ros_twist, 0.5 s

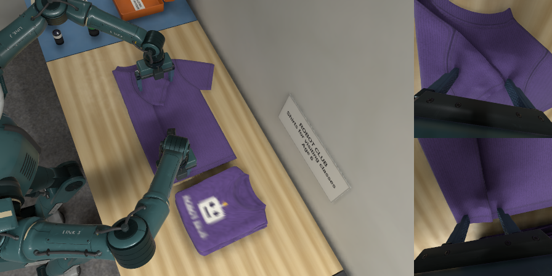R 502 -170 19, 3 0 -100, 100 0 3, 62. L 572 185 17, 1 1 -100, 100 -1 1, 104. Base. Camera 304 -566 1134, 27 38 -88, 90 -42 10

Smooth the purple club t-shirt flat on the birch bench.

right_twist: {linear: {x: 0.017, y: 0.009, z: 0.057}, angular: {x: 0.00, y: 0.03, z: 0.04}}
right_gripper: {position: 0.057}
left_twist: {linear: {x: 0.012, y: 0.009, z: 0.056}, angular: {x: 0.00, y: 0.01, z: 0.04}}
left_gripper: {position: 0.095}
cmd_vel: {linear: {x: 0.000, y: 0.000}, angular: {z: 0.000}}
